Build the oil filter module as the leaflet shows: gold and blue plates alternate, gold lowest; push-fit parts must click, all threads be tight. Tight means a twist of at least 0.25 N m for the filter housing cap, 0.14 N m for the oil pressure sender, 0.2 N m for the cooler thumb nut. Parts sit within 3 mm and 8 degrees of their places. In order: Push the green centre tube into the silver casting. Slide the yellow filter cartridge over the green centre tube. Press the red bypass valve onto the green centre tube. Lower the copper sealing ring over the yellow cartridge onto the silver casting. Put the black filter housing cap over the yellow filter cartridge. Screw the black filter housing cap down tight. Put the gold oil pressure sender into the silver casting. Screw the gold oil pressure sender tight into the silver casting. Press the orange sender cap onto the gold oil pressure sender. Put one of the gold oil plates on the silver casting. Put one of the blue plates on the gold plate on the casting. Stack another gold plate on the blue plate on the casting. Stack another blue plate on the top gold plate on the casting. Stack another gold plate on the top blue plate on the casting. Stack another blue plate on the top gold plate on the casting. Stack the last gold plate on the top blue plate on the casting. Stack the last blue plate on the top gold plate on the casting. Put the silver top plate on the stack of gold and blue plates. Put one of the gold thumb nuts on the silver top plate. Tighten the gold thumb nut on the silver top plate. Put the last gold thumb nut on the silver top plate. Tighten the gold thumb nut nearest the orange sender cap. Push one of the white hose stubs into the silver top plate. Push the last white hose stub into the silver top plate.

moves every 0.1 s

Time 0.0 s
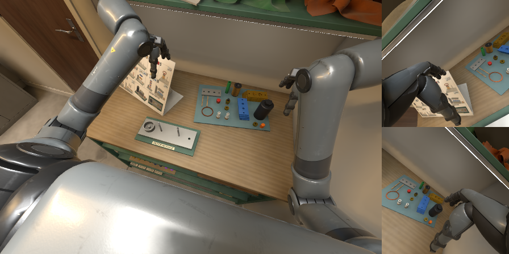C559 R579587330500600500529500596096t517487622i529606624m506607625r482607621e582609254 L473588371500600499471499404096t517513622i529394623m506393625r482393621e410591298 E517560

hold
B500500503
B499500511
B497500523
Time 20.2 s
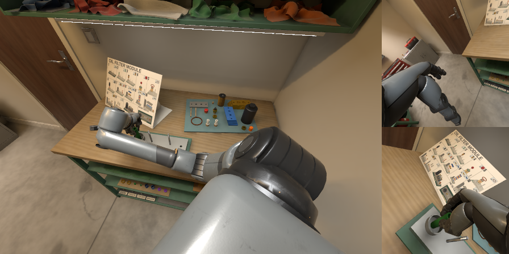C547 R435629362504600505493496600008t517533622i524555623m506560624r486543557e514615308 L365592263501600500574500433096t517513622i529394623m506393625r482393621e404595176 E452548

R500507500
R500502500
R500498500
R500496500
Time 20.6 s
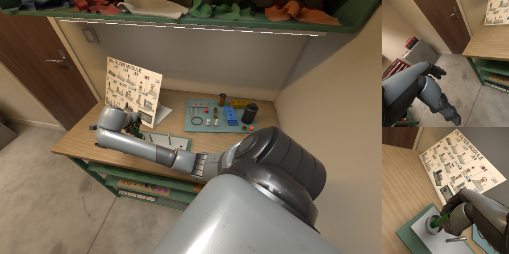C548 R435629361505600503493497600008t517533622i524555623m506560624r486543557e514614307 L365592263501600500574499433096t517513622i529394623m506393625r482393621e404595175 E452548

R500495500t504533484i499485493m500481490
Rt503527489i499489496m500485493r500500499
Rt504531486i499487494m500483491
R500496499t505534483i499484493m500481490
Rt503528489i499487495m500485493
Rt501510497i500496498m500495498
Rt500499500i500501500m500501500
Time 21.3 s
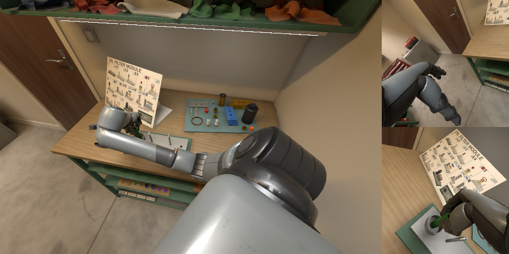C548 R435628361505600503493497600010t517532623i524556624m506560625r486543556e514614307 L365592263501600500574499433096t517513622i529394623m506393625r482393621e404595175 E452548

Rt500499500i500501500m500501500
Rt500499500i500501500m500502500
Rt500498500i500502500
R501500500t500495500i501508500m500505499r500499502
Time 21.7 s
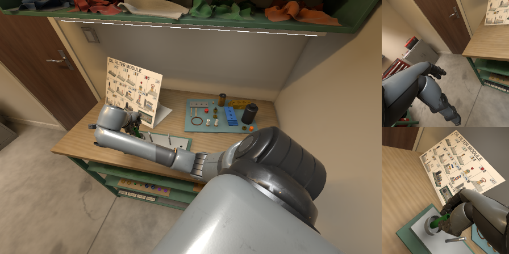C548 R435628361505600503493497600015t517530623i525558624m506563625r486543556e514614307 L365592263501600500574499433096t517513622i529394623m506393625r482393621e404595175 E452548

Rt500490500i501516500m500512499r500499505
Rt500486500i502519500m500516499r500500506
Rt500483500i502518500m500517500r500499505
Rt500482501i502517501m500516501r500499505
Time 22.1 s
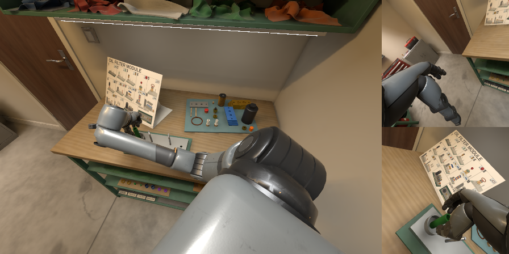C548 R435627361505600503493497600047t517515623i526578624m506579624r487542562e514614307 L365592263501600500574499433096t517513622i529394623m506393625r482393621e404595175 E452548

Rt500488501r500499504
Rm500505500r500499503
Rt500499500r500499502
R500499500
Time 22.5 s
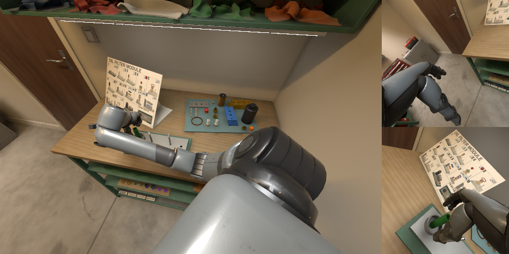C548 R435628361505600503493497600069t517504624i527590625m506589625r487540566e514614307 L365592263501600500574499433096t517513622i529394623m506393625r482393621e404595175 E452548

R500494500
R501486500
R503477501e496494508
R507471504500501500500
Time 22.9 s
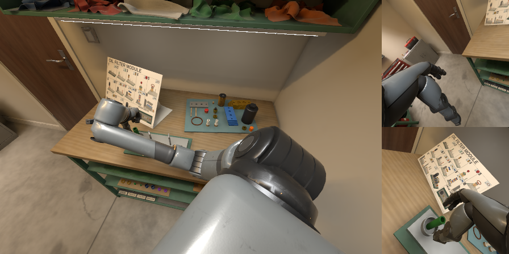C548 R436620362505600503493497600069t517504624i527590625m506589625r487540567e513613309 L365592263501600500574499433096t517513622i529394623m506393625r482393621e404595175 E452548

R519474513500502500500
R532482521499502500500
R541491527499502500500
R544498529500503501500
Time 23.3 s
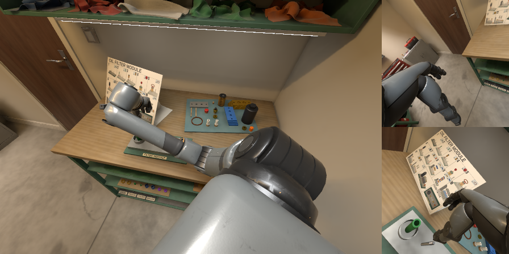C548 R450614371504600502497498600069t517504624i527590625m506589625r487540567e518613313 L365592263501600500574499433096t517513622i529394623m506393625r482393621e404595175 E452548

R545502530500503501500
R545503530500503500500e530502505
R544503529500503500500e529500505
R544504529500503500500
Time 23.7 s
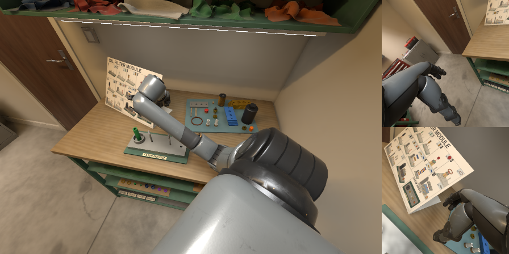C548 R470615384503600502501498600069t517504624i527590625m506589625r487540567e530614314 L365592263501600500574499433096t517513622i529394623m506393625r482393621e404595175 E452548

R545504530
R545504530500502501500
R545503530500503501500
R545504529500503500500
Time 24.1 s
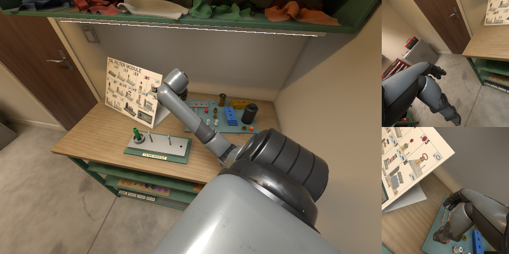C548 R489617397502600501505499600069t517504624i527590625m506589625r487540567e540613314 L365592263501600500574499433096t517513622i529394623m506393625r482393621e404595175 E452548

R544504529500503500500
R544504530500503500500e520494504
R545503530501503500500e520493506
R546504530501503500500e517493505
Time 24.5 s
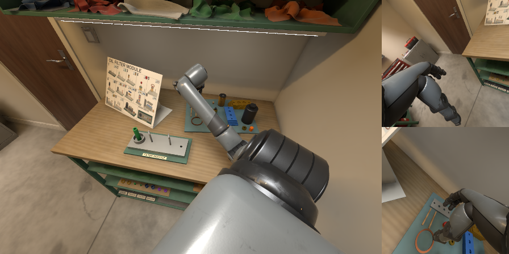C548 R509618410502600501509499600069t517504624i527590625m506589625r487540567e548610316 L365592263501600500574499433096t517513622i529394623m506393625r482393621e404595175 E452548

R544504529500503501500e514492506
R544504529500503501500
R545504529500503500500
R545503530500503500500
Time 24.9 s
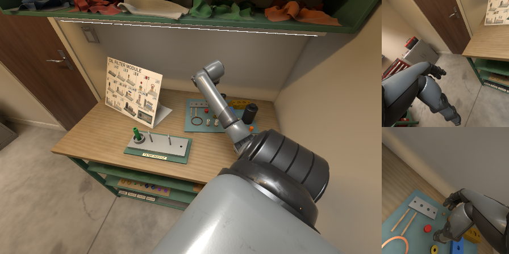C548 R528620423501600500513500599069t517504624i527590625m506589625r487540567e553607320 L365592263501600500574499433096t517513622i529394623m506393625r482393621e404595175 E452548

R544504530
R543505529501502501500
R541506527501503501500
R536507523501503500500
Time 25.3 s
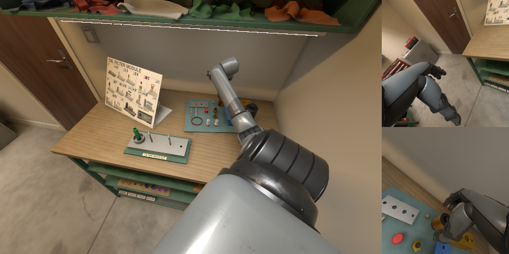C548 R547623435500600500517500599069t517504624i527590625m506589625r487540567e556601325 L365592263501600500574499433096t517513622i529394623m506393625r482393621e404595175 E452548

R526509517
R515510511501501500500
R507507505
R502503501
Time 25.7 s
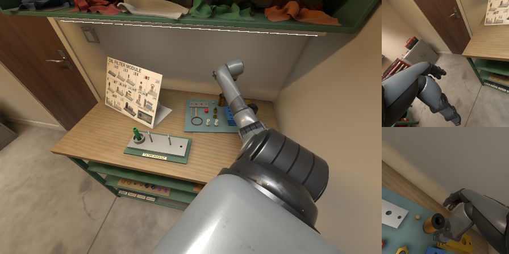C548 R553626439500600500518500598069t517504624i527590625m506589625r487540567e557598328 L365592263501600500574499433096t517513622i529394623m506393625r482393621e404595175 E452548

R500501500
hold
hold
R499505500t500502500i500499500m500497500
R499511500t500504500i500497500m500495500
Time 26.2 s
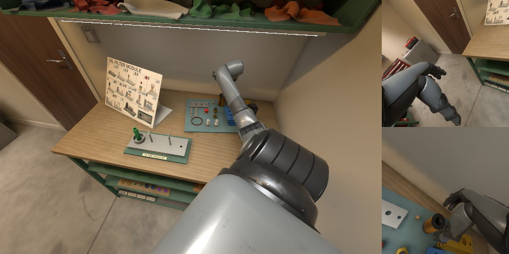C548 R553627439500600500518500598069t517504624i527589625m506589625r487540567e557598327 L365592263501600500574499433096t517513622i529394623m506393625r482393621e404595175 E452548

R499515500t500504500m500495500
R499516500t500504500i500497500m500495500
R499516499t500504500i500496500m500495500
R499516500t500504500m500495500
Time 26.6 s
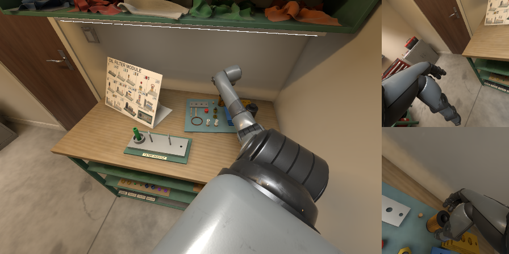C548 R552634439500600500518500598058t517509624i527585625m506582625r487540567e556600326 L365592263501600500574499433096t517513622i529394623m506393625r482393621e404595175 E452548

R500512500t500504500i500496500m500495500
R500507500t500504500i500496500m500495500
Rt499504500i500496500m500495500
R500501500t499504500i500495500m500495500
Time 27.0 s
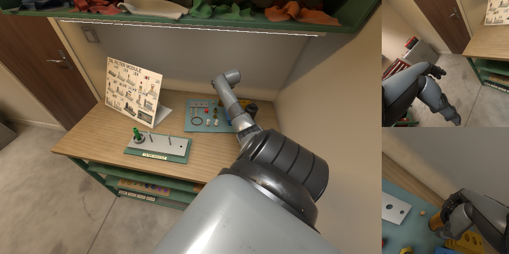C548 R552637439500600500518500598048t517514624i527581625m506576625r487540567e556600326 L365592263501600500574499433096t517513622i529394623m506393625r482393621e404595175 E452548

R500500500t500504500i500495500m500495500
Rt500504500i499494500m500495500
Rt500504500i499494500m500498500
Rt500499500i499494500m500500499
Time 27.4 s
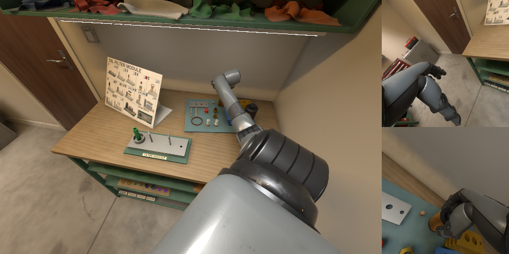C548 R552638439500600500518500598040t517517624i526573625m506572625r487540567e555600326 L365592263501600500574499433096t517513622i529394623m506393625r482393621e404595175 E452548

R500499499i499494500
R498494498t500501500i500498500m500499500
R494488496t501513498i500496499m500495499r500500499
R483482489t502523496i499492498m500491498r500500497
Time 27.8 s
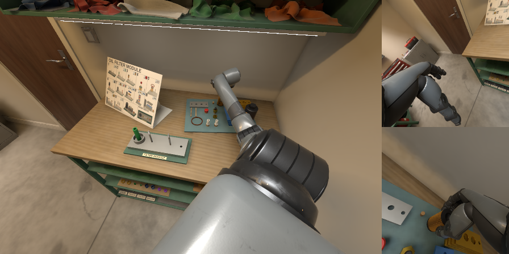C548 R551635438500600500518500598038t517517624i526570625m506572625r487540566e556601325 L365592263501600500574499433096t517513622i529394623m506393625r482393621e404595175 E452548

R472480481i499491497m500491497
R463482474t502520496i499490497m500490497r500500497e498511488
R457485470t502523495i499488497m500489496r500500497e495512488
R455487469499500500500t502525494i499488497m500488496r500500497e491513489
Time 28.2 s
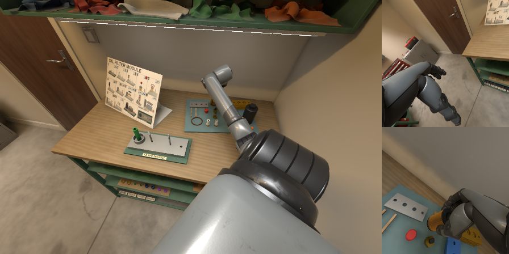C548 R536628428500600501518499598036t517519624i526570625m506571624r487540562e555606320 L365592263501600500574499433096t517513622i529394623m506393625r482393621e404595175 E452548

R455489469t502526493i499487497m500487496r500500497e488512491
R454488470r500500497e487510492
R455488470
R454488469
